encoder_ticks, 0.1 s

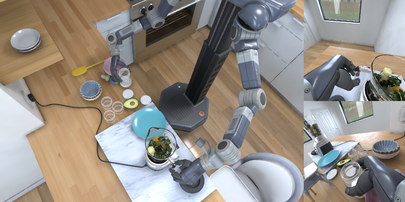R joints 34 32 -30 43 82 -73 -35, 525 -149 89, -29 77 -57, 94 34 -1, 71, tips 15 4 125, 21 89 126, 4 90 125, -12 89 122, -28 88 109. L joints 59 68 -51 47 79 -59 10, 648 490 317, 28 -54 -79, -88 -47 0, 14, tips 15 -28 125, 21 -58 126, 4 -56 126, -12 -57 122, -28 -58 109. Torso joints 831. Camera 821 534 1210, -27 -35 -90, -83 56 3
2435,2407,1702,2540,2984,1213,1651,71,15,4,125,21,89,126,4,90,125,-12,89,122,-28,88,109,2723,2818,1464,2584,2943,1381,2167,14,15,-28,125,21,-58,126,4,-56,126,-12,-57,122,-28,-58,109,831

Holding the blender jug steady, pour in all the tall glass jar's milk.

2434,2407,1702,2539,2985,1213,1651,55,16,24,123,21,82,126,4,85,125,-12,88,122,-27,88,110,2723,2818,1464,2584,2943,1381,2167,11,14,-28,124,21,-57,126,4,-50,126,-12,-51,122,-28,-53,109,831
